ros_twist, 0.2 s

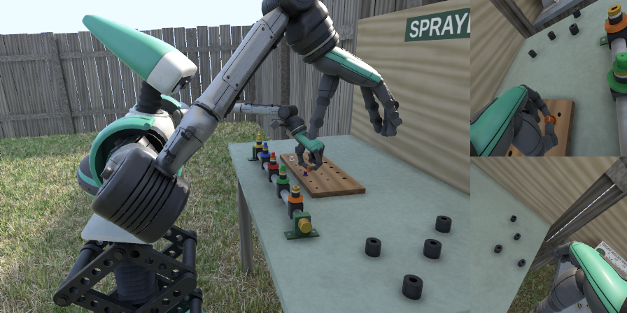R 453 -397 356, 1 0 -100, 100 0 1, 96, tips 15 -12 123, 21 106 124, 4 106 125, -13 107 122, -28 104 102. L 577 136 80, 0 0 -100, -62 79 0, 2, tips 17 -34 106, 18 -57 109, 7 -44 67, -10 -40 60, -21 -40 54. Base. Camera 217 -891 485, 9 95 -31, 99 -11 -5

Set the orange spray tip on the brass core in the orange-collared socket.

right_twist: {linear: {x: 0.000, y: 0.000, z: 0.000}, angular: {x: 0.00, y: 0.00, z: 0.00}}
right_gripper: {position: 0.096}
right_thumb: {thumb_x: 0.000, thumb_y: 0.000, thumb_z: 0.000}
right_index: {index_x: 0.000, index_y: 0.000, index_z: 0.000}
right_middle: {middle_x: 0.000, middle_y: 0.000, middle_z: 0.000}
right_ring: {ring_x: 0.000, ring_y: 0.000, ring_z: 0.000}
right_little: {little_x: 0.000, little_y: 0.000, little_z: 0.000}
left_twist: {linear: {x: -0.098, y: -0.189, z: 0.106}, angular: {x: 0.00, y: 0.00, z: 0.00}}
left_gripper: {position: 0.000}
left_thumb: {thumb_x: 0.000, thumb_y: 0.000, thumb_z: 0.000}
left_index: {index_x: 0.005, index_y: 0.000, index_z: -0.006}
left_middle: {middle_x: 0.000, middle_y: 0.000, middle_z: -0.012}
left_ring: {ring_x: 0.000, ring_y: -0.002, ring_z: -0.008}
left_little: {little_x: -0.002, little_y: -0.005, little_z: -0.006}
cmd_vel: {linear: {x: 0.000, y: 0.000}, angular: {z: 0.00}}
